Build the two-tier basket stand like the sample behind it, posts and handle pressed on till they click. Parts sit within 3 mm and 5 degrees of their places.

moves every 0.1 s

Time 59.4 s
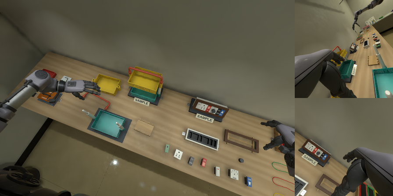C565 R643652270500600500535500594096t515488623i526605624m505606625r484606622l460602603e612613169 L415668330536593496409535480096t515512623i526394624m505394626r484394622l461399604e364599257 E520566

L468513462483496502500
L471515458485496502500
L479518458490497501500
L495522466500499500500
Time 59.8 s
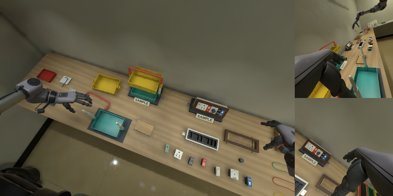C565 R642652270500600500535500594096t515488623i526605624m505606625r484606622l460602603e612613169 L403674312535592480409528469096t515512623i526394624m505394626r484394622l461399604e359587256 E520566

L512524479511502499500
L521523489517504499500
L521520497517505499500
L518520502515504499500
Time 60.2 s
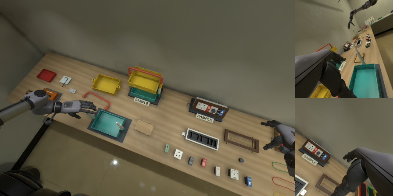C565 R642652270500600500535500594096t515488623i526605624m505606625r484606622l460602603e612613169 L409684307536593497409534479096t515512623i526394624m505394626r484394622l461399604e359591251 E520566

L514521503512502499500
L508524502507501499500
L502525501
L501522499
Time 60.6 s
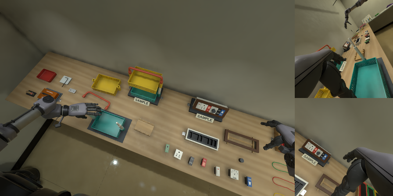C565 R642652270500600500535500594096t515488623i526605624m505606625r484606622l460602603e612613169 L413692308537593506409538485096t515512623i526394624m505394626r484394622l461399604e363606244 E520566

L501517498
L501514497
L501515496
L502518494
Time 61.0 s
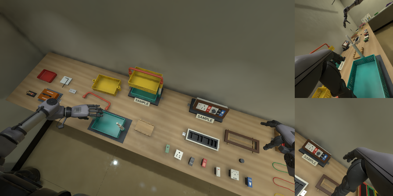C565 R642652271500600500535500594096t515488623i526605624m505606625r484606622l460602603e612614169 L413698308537593507408537486096t515512623i526394624m505394626r484394622l461399604e366611243 E520566

L503521492
L504522491
R503499497 L504502497500500500500t500497501i500503501m500503500r500503500l500501500
L504502496
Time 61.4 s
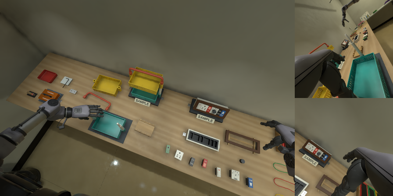C565 R642653271500600500535500594096t515488623i526605624m505606625r484606622l460602603e612614169 L413697308533594509407534487096t515511623i526395625m505394626r484394622l461400604e365609242 E520566

hold
hold
hold
hold
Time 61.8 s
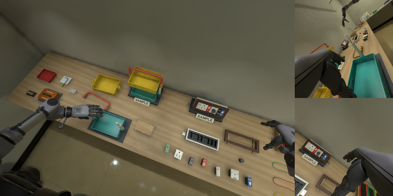C565 R642652270500600500535500594096t515488623i526605624m505606625r484606622l460602603e612613169 L414697308534594509407535487096t516509624i526397625m505396626r484397622l461403606e365610243 E520566

L501502498
L501501498
L501501499
L500500499
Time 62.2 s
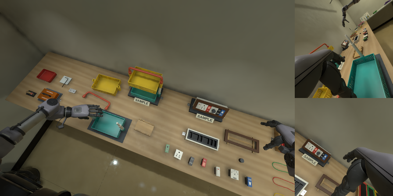C565 R642652270500600500535500594096t515488623i526605624m505606625r484606622l460602603e612613169 L414697308535593508408535486096t516509624i526397625m505396626r484397622l461403606e365610243 E520566

L500500499
hold
hold
L499496500499500499500
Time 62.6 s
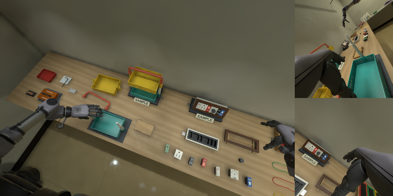C565 R642652270500600500535500594096t515488623i526605624m505606625r484606622l460602603e612613169 L414697308535593508408536486096t516509624i526397625m505396626r484397622l461403606e365609243 E520566

L497489501497499497500m500501500r500501500
L498482497497500498500t500503499i500498499m500498500r500497500l499495497
L504479489497503501500i500497499m500497500
L513486475496507504500
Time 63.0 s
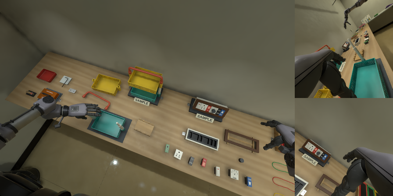C565 R642652270500600500535500594096t515488623i526605624m505606625r484606622l460602603e612613169 L414690306536593504408536486096t515511623i526396625m505395626r484394622l461402605e361601245 E520566

L521499461495511505500
L526507452496514506500l499496498
L528507450497514507500
L531503453499513506500
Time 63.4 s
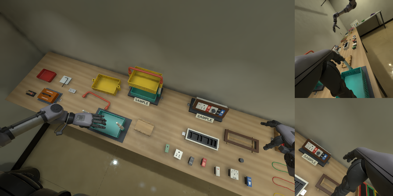C565 R643652270500600500535500594096t515488623i526605624m505606625r484606622l460602603e612613169 L423691288527596493404527501096t515512623i526394624m505394626r484394622l461399604e359597242 E520566

L534498456501512505500
L539490464503509503500
L544483471505505501500
L545481489504498497500
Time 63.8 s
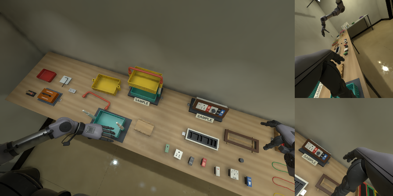C565 R642652270500600500535500594096t515488623i526605624m505606625r484606622l460602603e612613169 L439688272521597494404522514096t515512623i526394624m505394626r484394622l460398603e360602232 E520566

L546482508502491493500
L544485525500486491500
L541488534500483491500
L534499536501483492500
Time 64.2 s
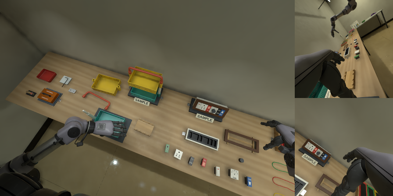C565 R642652270500600500535500594096t515488623i526605624m505606625r484606622l460602603e612613169 L458681280532595500405532498096t515512623i526394624m505394626r484394622l460398603e371620221 E520566

L526512532501485494500
L516522521501491496500
L507527510
L501527502500499500500
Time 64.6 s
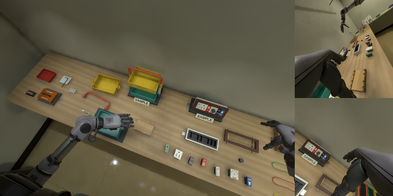C565 R643652270500600500535500594096t515488623i526605624m505606625r484606622l460602603e612613169 L466689289538592506409538485096t515512623i526394624m505394626r484394622l460398603e388635216 E520566

L499524499
L499519497
L498516497
L498514497
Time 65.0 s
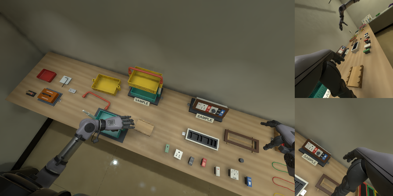C565 R642652270500600500535500594096t515488623i526605624m505606625r484606622l460602603e612613169 L466697289538592506409538485096t515512623i526394624m505394626r484394622l460398603e393638214 E520566

L498515496
L498516494
L498515495
hold
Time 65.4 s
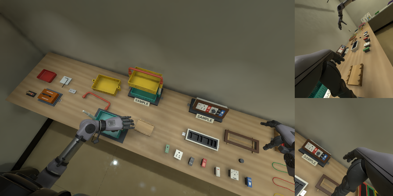C565 R642652271500600500535500594096t515488623i526605624m505606625r484606622l460602603e612614169 L465697289536593508408537485096t515512623i526394624m505394626r484394622l460398603e394639213 E520566

hold
hold
L500510496
L500507496
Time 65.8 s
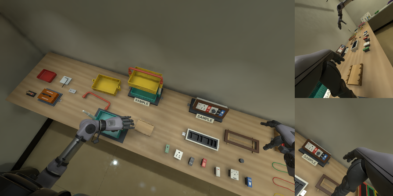C565 R642652271500600500535500594096t515488623i526605624m505606625r484606622l460602603e612614169 L465697289535593507408536485096t515512623i526394624m505394626r484394622l460398603e394639213 E520566

L500509496
L499513496
L499517495
L498520494
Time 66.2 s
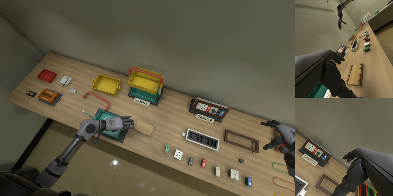C565 R642652271500600500535500594096t515488623i526605624m505606625r484606622l460602603e612614169 L465698289536593508408536485096t515512623i526394624m505394626r484394622l460398603e394639213 E520566

L498520493
hold
hold
hold
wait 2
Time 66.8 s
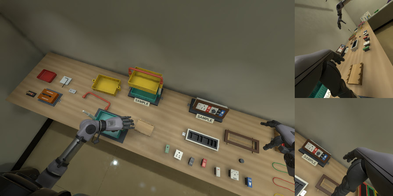C565 R642652271500600500535500594096t515488623i526605624m505606625r484606622l460602603e612614169 L465698289534593509408535486096t515512623i526394624m505394626r484394622l460398603e394639213 E520566

hold
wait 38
L500511495
L501502497
L502490499
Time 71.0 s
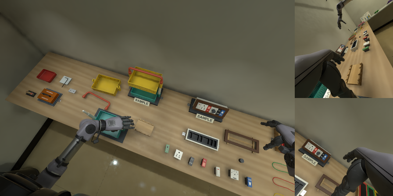C565 R642652270500600500535500594096t515488623i526605624m505606625r484606622l460602603e612613169 L465697289534594507408535485096t515512623i526394624m505394626r484394622l460398603e394639213 E520566

L501478502
L495467506497498498500
L487467510494496501500
L475480517491493504500
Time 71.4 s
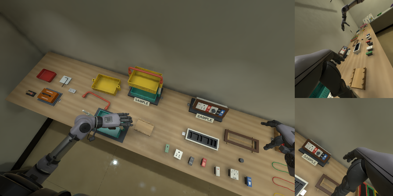C565 R643652270500600500535500594096t515488623i526605624m505606625r484606622l460602603e612613169 L463685291535593503408535481096t515512623i526394624m505394626r484394622l460398603e384632218 E520566

L465495527489490506500t500493502i500502501m500502500r500502500l500501501
L459504534489487507500t500489502i499505502m500505500r500505500l501504502
L457506538491486508500t499487501i499508501m500508500r501508500l501506503
L459507538494486507500t499488500i499510500m500510500r501510499l502507503
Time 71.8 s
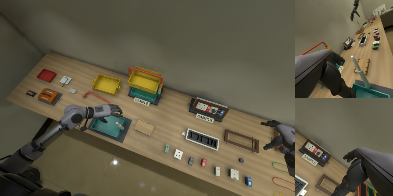C565 R642652270500600500535500594096t515488623i526605624m505606625r484606622l460602603e612613169 L447685304526596494411522461088t515502625i525400626m505399626r484399622l461402605e372621232 E520566

L461507540498487507500t500490500i499510500m500511500r501510499l501506503
L466508542502488506500t500490500i499509500m500511500r501510500l501506502
L472509545507488506500t500489500i499510500m500511500r501510500l501507502
L482513548512489506500t500488500i499510500m500511500r501511500l502508502
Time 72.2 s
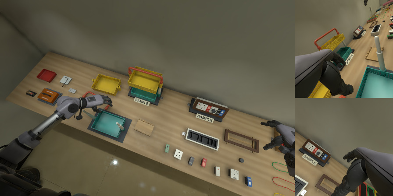C565 R642652270500600500535500594096t515488623i526605624m505606625r484606622l460602603e612613169 L432688322519598499418515445062t515489625i524413626m505412626r486412622l463410608e372620239 E520566

L489517549515490505500t500489500i499510500m500511500r501511500l502509501
L491519549513488504500t500498500i499510500m500511500r501511500l502510500
L487518550510486503500t500498500i500505500m500505500r500505500l502510500
L482517550506484501500t500498500i500505500m500505500r500505500l501504500
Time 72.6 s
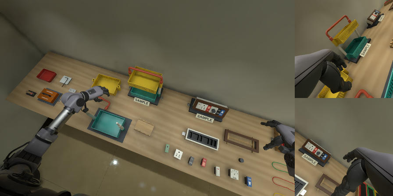C565 R642652270500600500535500594096t515488623i526605624m505606625r484606622l460602603e612613169 L426695343512598518428521434042t515481625i523424626m505425626r487425622l466423609e385632244 E520566

L477515548504483500500i500504500r500503500l501504500
L474514544502482499500t500498499i500504499l501503500
L474515540501482498500t500493499i500506499m500503499
L480519530500486498500t500499500i500501500m500501500
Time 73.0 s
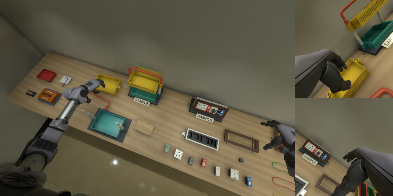C565 R642652270500600500535500594096t515488623i526605624m505606625r484606622l460602603e612613169 L415701362509597524447525419034t515477624i523429625m505428625r487427622l466427609e395636255 E520566

L488523517500492499500t500501500i500499500
L496522506500496500500m500499500
L500517501t500502500
L501509500
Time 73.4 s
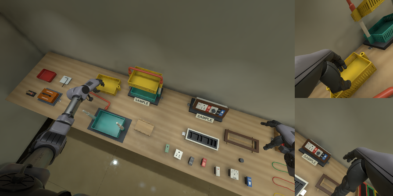C565 R642652270500600500535500594096t515488623i526605624m505606625r484606622l460602603e612613169 L412709367509597524454525415035t515478624i523429625m505428625r487427622l467427609e401637261 E520566

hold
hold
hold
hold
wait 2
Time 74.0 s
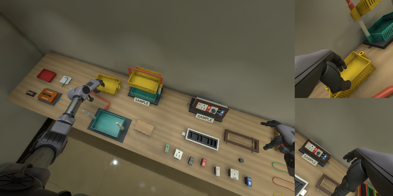C565 R642652270500600500535500594096t515488623i526605624m505606625r484606622l460602603e612613169 L412710367508597524453525415035t515478624i523428625m505428625r487427622l467427609e402637262 E520566

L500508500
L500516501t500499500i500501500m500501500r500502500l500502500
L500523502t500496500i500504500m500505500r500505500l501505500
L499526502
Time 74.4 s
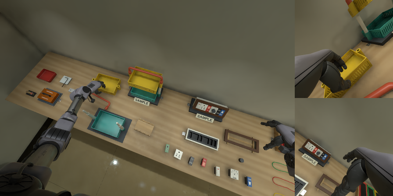C565 R643652270500600500535500594096t515488623i526605624m505606625r484606622l460602603e612613169 L412717367508597524453525415030t515476624i522431625m505431625r487431622l467430609e405637265 E520566

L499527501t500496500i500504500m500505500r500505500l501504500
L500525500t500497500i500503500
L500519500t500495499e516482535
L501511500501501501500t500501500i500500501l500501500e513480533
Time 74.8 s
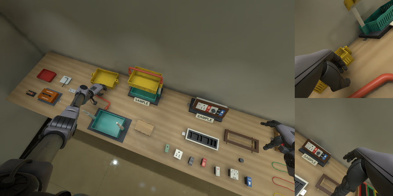C565 R642652270500600500535500594096t515488623i526605624m505606625r484606622l460602603e612614169 L412726368508597525454526415022t515471624i522434625m505434625r488434622l468433609e411632277 E520566

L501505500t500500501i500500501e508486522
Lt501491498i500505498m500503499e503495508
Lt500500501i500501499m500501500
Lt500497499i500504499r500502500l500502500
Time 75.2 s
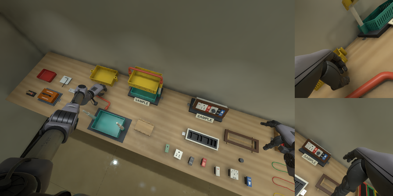C565 R642652270500600500535500594096t515488623i526605624m505606625r484606622l460602603e612614169 L412727367508596525453526416018t515469624i522436624m505436625r488434622l468433609e413629283 E520566

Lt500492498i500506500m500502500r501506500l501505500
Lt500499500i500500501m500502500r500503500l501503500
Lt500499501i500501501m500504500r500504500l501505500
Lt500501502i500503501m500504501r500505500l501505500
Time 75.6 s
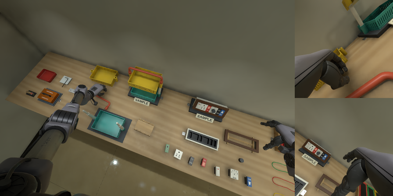C565 R642652270500600500535500594096t515488623i526605624m505606625r484606622l460602603e612614169 L412727368508596525453526416013t515467624i522439626m505439625r488439622l469439610e413629283 E520566

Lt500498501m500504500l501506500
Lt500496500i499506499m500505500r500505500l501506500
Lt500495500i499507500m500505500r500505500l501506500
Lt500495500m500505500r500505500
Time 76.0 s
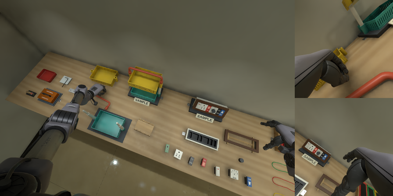C565 R642652270500600500535500594096t515488623i526605624m505606625r484606622l460602603e612614169 L412727368508597525453526416002t515462625i521446626m505445625r489446622l471446610e413629283 E520566

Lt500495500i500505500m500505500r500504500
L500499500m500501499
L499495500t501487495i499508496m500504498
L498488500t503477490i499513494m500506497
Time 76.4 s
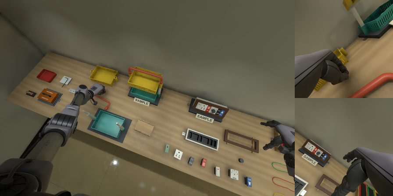C565 R642652270500600500535500594096t515488623i526605624m505606625r484606622l460602603e612614169 L412725368508597525453526416000t515457624i521449626m505448624r489449622l471448610e412631279 E520566

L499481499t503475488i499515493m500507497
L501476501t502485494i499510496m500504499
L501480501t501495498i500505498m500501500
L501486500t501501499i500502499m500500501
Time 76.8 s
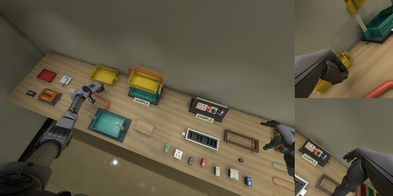C565 R642652270500600500535500594096t515488623i526605624m505606625r484606622l460602603e612614169 L412717368508597525453525416000t514456623i521448626m505449625r489449622l471448610e406636267 E520566

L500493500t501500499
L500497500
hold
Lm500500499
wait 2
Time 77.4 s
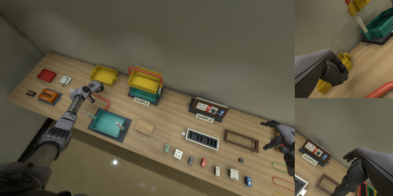C565 R642652270500600500535500594096t515488623i526605624m505606625r484606622l460602603e612614169 L412716368508597525453526416000t514458623i521448625m505449625r489449622l471448610e405637266 E520566

L500492500t500499500i500501500m500499500r500499500l500499500
L500482500500501500500t500507501i501493501m500492501r499491501l499493500
L499471500t500517501i502482501m500483501r498482501l497484500
L499464500t500520501i502479501m500484500r499485500l496482500
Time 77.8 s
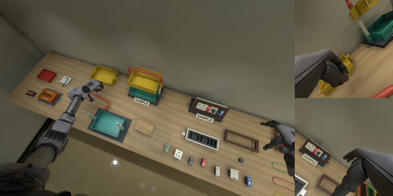C565 R642652270500600500535500594096t515488623i526605624m505606625r484606622l460602603e612614169 L412709368508597525452526416008t514465624i521441626m505441625r488440623l469441610e401637262 E520566

L500463500i501486499m500487500r499491499
L500467500t500507500r499494499
L501476500500499499500
L501484500t501500500i500501500l500499500
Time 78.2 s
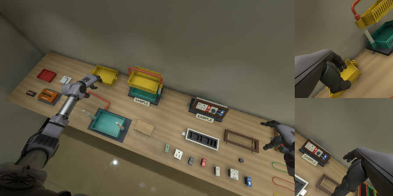C565 R642652270500600500535500594096t515488623i526605624m505606625r484606622l460602603e612614169 L412696368508596525452526416035t514479624i523428625m505429625r487430622l467428610e394635258 E520566

L501493499i500501500
hold
hold
hold
hold
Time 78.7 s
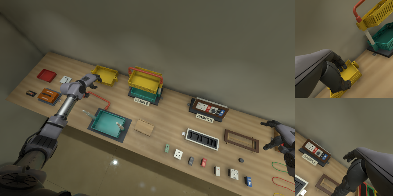C565 R642652270500600500535500594096t515488623i526605624m505606625r484606622l460602603e612614169 L412693368508596525453526416035t515478624i523429625m505428625r487428622l467428610e393634257 E520566

B503503500
B510512500
B521523500
B531534500
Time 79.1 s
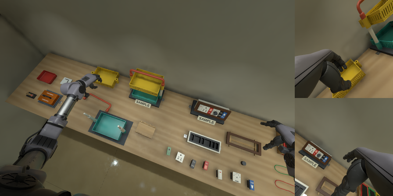C566 R643652270500600500535500594096t515488623i526605624m505606625r484606622l460602603e612613169 L412694367508596525453526416035t515478624i523429625m505428625r487428622l467428610e393634257 E520566

B537540500
B538542500
B534537500
B527529500
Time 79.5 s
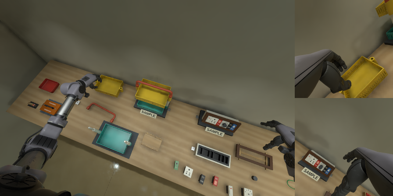C565 R642652270500600500535500594096t515488623i526605624m505606625r484606622l460602603e612614169 L412693368508596525453526416035t515478624i523429625m505428625r487428622l467427610e393634257 E520566

B517518500
hold
hold
L501501498
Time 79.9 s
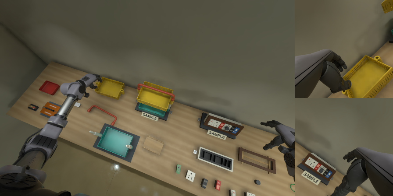C565 R643652270500600500535500594096t515488623i526605624m505606625r484606622l460602603e611614169 L412694367508597525453526416035t515478624i523429625m505428625r487428622l467427610e393634257 E520566

hold
hold
hold
hold
L505504495500500499500
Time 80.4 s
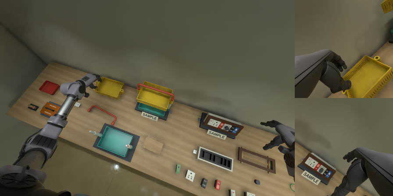C565 R642652270500600500535500594096t515488623i526605624m505606625r484606622l460602603e612614169 L412693368508596525453526416035t515478624i523429625m505428625r487428622l467427610e393634257 E520566

L510510489500500498500
L516519482
L518525481500501501500
L514529486
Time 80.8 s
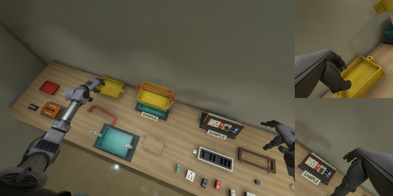C565 R642652270500600500535500594096t515488623i526605624m505606625r484606622l460602603e612614169 L418700362509596525453526416035t515478624i523429625m505428625r487428622l467427610e396638252 E520566

L507530493500501501500
L502523499
L500515500
L500508500
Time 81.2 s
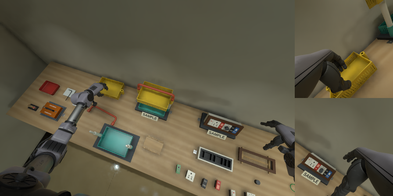C565 R642652270500600500535500594096t515488623i526605624m505606625r484606622l460602603e612614169 L420710360509596525452526416035t515478624i523429625m505428625r487428622l467427610e401640253 E520566

hold
hold
hold
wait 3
L500507500
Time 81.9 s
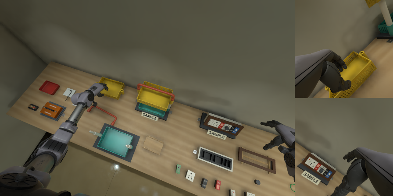C565 R642652270500600500535500594096t515488623i526605624m505606625r484606622l460602603e612614169 L420711360509596525452526416035t515478624i523429625m505428625r487428622l467427610e402640253 E520566

L500515500t500498500i500502500m500502500r500502500l500501500
L501521500t500495500i500505500m500505500r500505500l501505500
L501524500
L500525500t500496500i500504500m500504500r500504500l501505500
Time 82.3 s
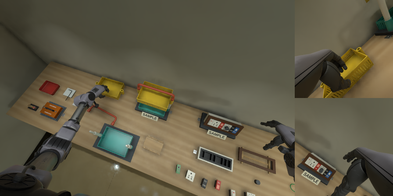C565 R642652270500600500535500594096t515488623i526605624m505606625r484606622l460602603e612614169 L420717360509596525452526416029t515475624i522432625m505431625r487431622l467430610e406641257 E520566

L500523501t500497500m500501500
L500517500t501488497i499506498m500503499
L500512500t500499500i500501500m500501500
L499506500t500494498i500504499m500503499
